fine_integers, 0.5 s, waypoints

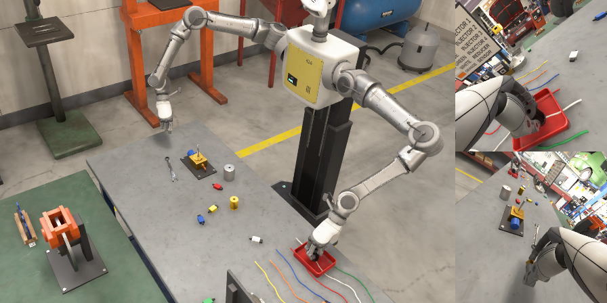R 632 -325 79, 0 0 -100, 40 91 0, 0, tips 18 40 122, 19 62 124, 7 49 68, -12 47 60. L 518 574 46, 0 0 -100, -99 -11 0, 26, tips 15 -28 134, 26 -69 136, 7 -71 135, -11 -46 61. Base. Camera 1363 1169 1299, -46 -63 -63, -82 57 3
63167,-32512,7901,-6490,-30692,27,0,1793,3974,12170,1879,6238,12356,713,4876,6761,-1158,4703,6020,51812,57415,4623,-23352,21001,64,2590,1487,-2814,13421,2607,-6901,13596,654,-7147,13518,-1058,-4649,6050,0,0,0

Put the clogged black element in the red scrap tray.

63151,-32546,7910,-6491,-30693,28,0,2093,6875,10571,2483,3633,10738,715,4796,6823,-1161,4710,6022,51785,57376,4452,-23337,20988,64,1229,1486,-2908,13414,2609,-6852,13595,654,-7146,13520,-1058,-4657,6052,1,0,1
